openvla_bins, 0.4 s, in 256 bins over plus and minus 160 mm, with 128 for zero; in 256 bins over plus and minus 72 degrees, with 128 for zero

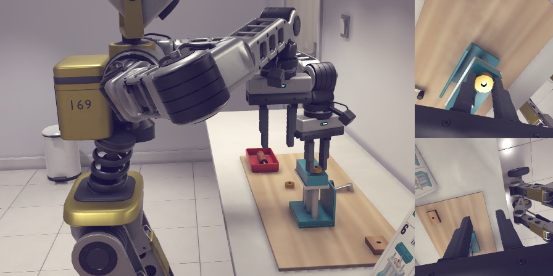R 129 4 967, 3 96 29, -100 4 -4, 36. L 252 64 1211, 3 96 29, -93 14 -35, 25. Base. Camera 581, -3 -96 -29

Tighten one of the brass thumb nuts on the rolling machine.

128 128 128 128 128 128 84 128 128 128 131 216 155 0 128 128 128
